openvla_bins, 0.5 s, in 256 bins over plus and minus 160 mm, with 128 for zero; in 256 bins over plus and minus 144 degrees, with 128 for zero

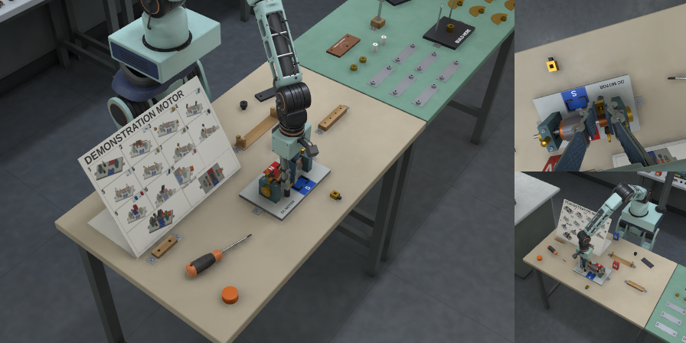R 85 22 1714, -1 71 71, -61 56 -56, 17. Base. Camera 1301, 0 -71 -71

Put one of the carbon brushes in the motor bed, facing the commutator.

128 134 134 128 128 128 0 128 128 128
